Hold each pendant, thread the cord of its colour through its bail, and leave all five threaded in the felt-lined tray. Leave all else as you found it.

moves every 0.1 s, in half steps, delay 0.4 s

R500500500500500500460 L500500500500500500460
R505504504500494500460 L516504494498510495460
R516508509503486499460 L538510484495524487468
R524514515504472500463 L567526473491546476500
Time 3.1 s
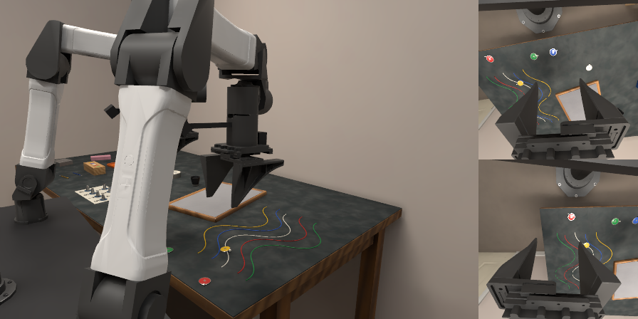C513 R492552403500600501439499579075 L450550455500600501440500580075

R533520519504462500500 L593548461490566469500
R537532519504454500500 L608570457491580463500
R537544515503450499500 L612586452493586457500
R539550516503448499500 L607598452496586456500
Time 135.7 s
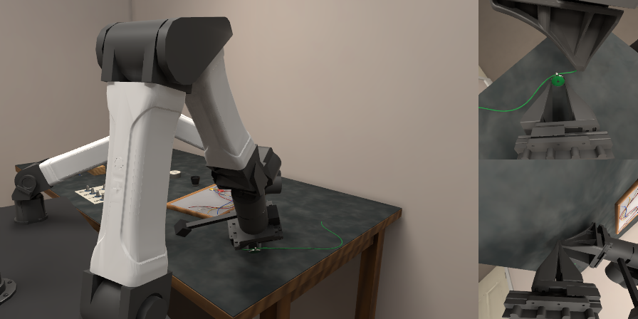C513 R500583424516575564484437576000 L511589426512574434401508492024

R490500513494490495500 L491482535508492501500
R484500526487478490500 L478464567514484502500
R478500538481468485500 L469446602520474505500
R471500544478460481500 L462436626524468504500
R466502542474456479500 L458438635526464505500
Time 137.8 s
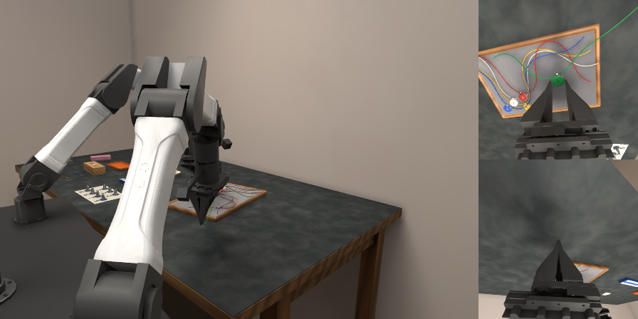C513 R476582451500595531405490530000 L481580513514599497435506424024

R491508577526520516500 L485514533
R498504548516512509500 L493510516501494503500
hold
hold
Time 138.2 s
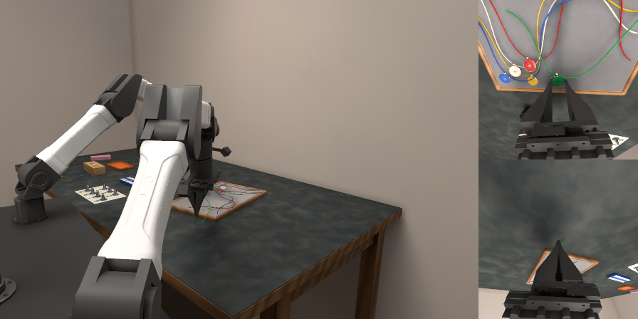C513 R472582467497591540404486524000 L475587532503600509450509414024

hold
R508498517508508506500 L497504501500498500500
R516492532517514510500 L499500497500500500500
R526502549526522516500 L497504497
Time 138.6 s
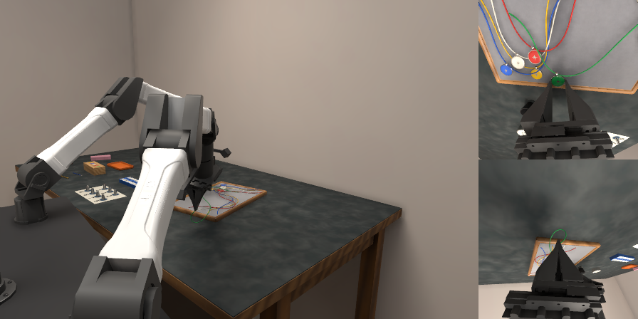C513 R471582477495586551407477530000 L474588536501599510453510412024

R532508561530528520500 L495508498
R532502574535532520500 L496516500499500502500
R525498584536532518500 L498520499
R504504583532526517500 L500526500500500500500
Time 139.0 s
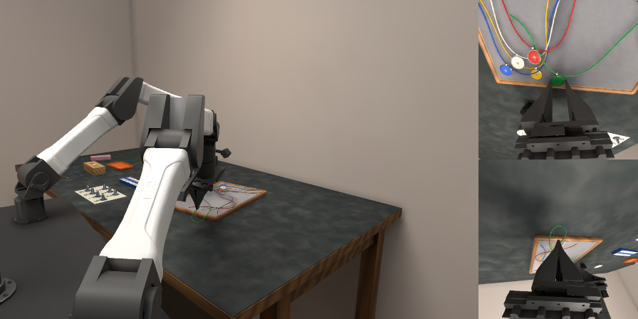C513 R472582480495583556410473533000 L474588535502599510452510413024

R484516578525520513500 L497534501
R478526567519518511500 L498532499
R472530557516514509500 L496528500
R475528541510510507500
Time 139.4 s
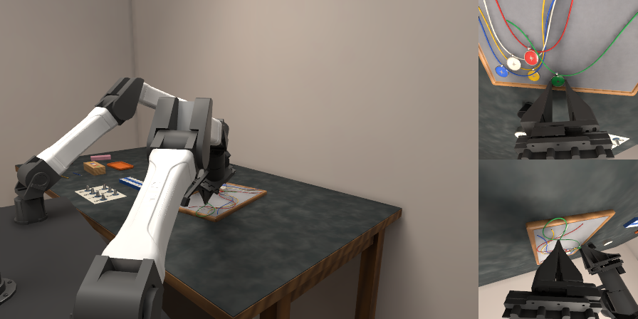C513 R476581493498569572420456540000 L473590535501599510452509413024

R480520528 L495522496
R488512517504502502500
hold
R496510505
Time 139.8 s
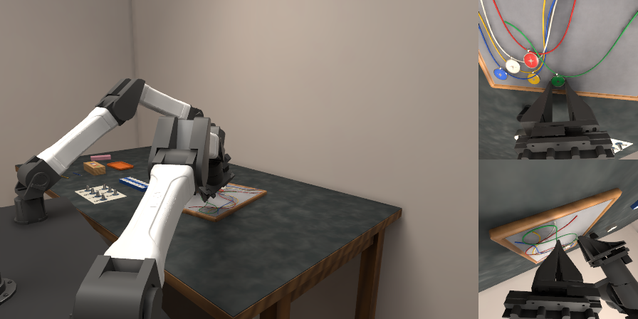C513 R474584503502560580427446542000 L473592536502599511453510413024

hold
hold
hold
R497520497 L495512496497500501500
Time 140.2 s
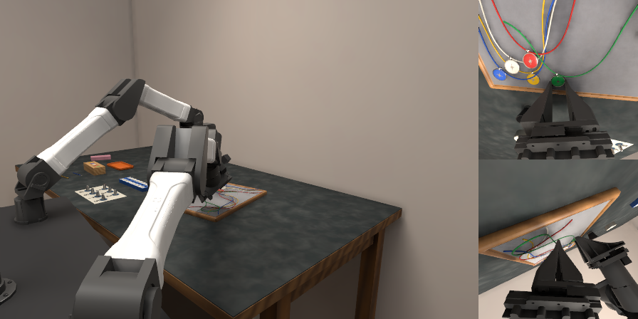C513 R472584506502559581428444542000 L474593535502599511453510413024

R500526496496500500500 L497508497
R499532493 L497510497
R496530494496500500512 L495512496499500502507
R496530494 L497508497
R499524493 L496500498500500500500
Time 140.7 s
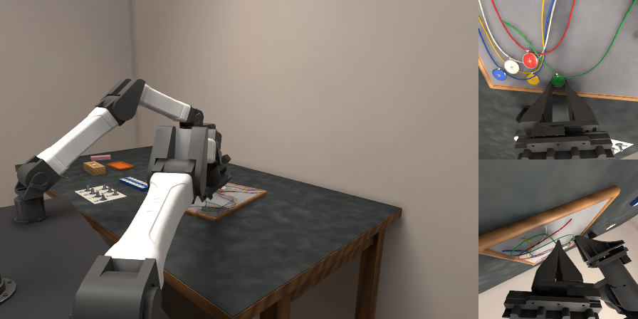C513 R473584506502558581428444542000 L473593535502599510453510413024

R499500493497500501500 L498474495
R497468492500500500500 L498444499501504498500
R502440481499500497500 L494414508504518495500
R514418469498500495500 L497396521510538492529
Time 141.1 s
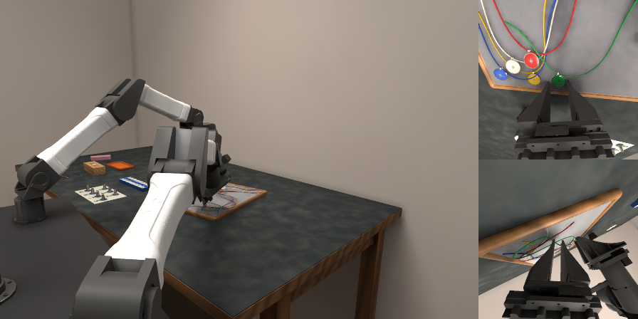C513 R472586506502558581428444542012 L474592536502599511453511413031

R525404459494496489500 L490404533514560493500
R547400451491494481540 L479424541515578496500
R569408439486492472540 L474436543518590499500
R582424430481490469540 L473452545522592501500
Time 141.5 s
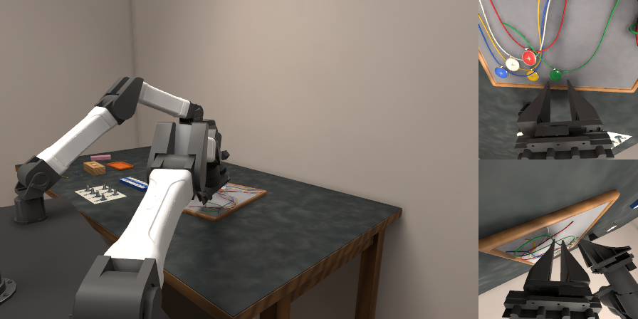C513 R473583504502560580428445543012 L472587535502599510447509416031

R588446422476488467526 L472472542523592506500
R588464417473486468500 L471484540524592509500
R588470417473484468500 L472484538528592511500
R586470418472482470500 L474478539533590510500
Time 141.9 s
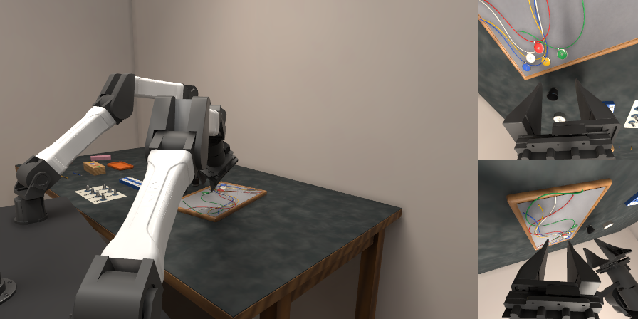C513 R482567494506565575419459542052 L469571543513597520412520456060

R585484415471480472500 L476482544536588512500
R580500416471478476500 L476486542538586513500
R569504430478482481500 L480488535533572509500
R554508445482486485500 L485490528528556506500
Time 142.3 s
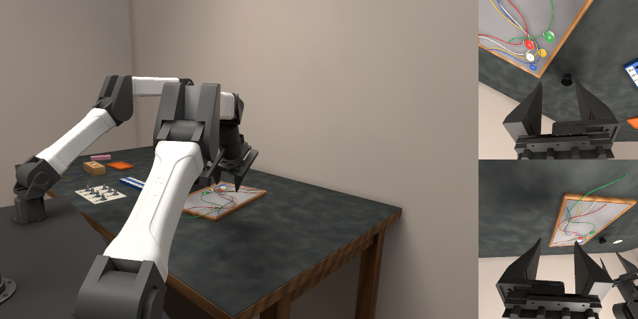C513 R495566482512575565411479540059 L465568548518595526402518505060

R534504465489492491500 L491488520519534502500
hold
hold
hold
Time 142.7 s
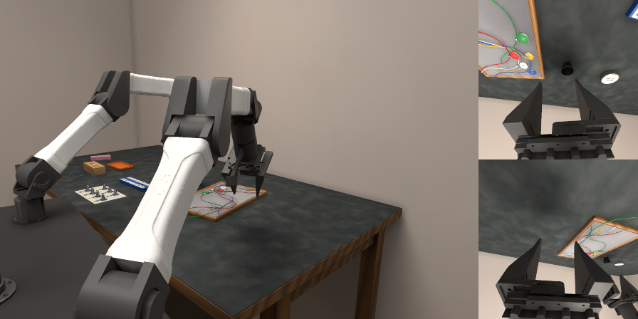C513 R507568469515584553405497531059 L462569554525591533415504552060

hold
L502490472499510502460
L506490439498520505460
L509492403493532510464
L517492376492544514500
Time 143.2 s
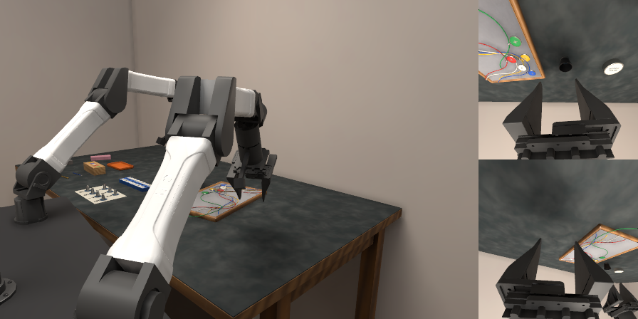C513 R510570467515585550404500529059 L461569556527590535421500561060

L520498360491552516500
L516508354490554517500
L512518354490552517500
L509526355489552519500
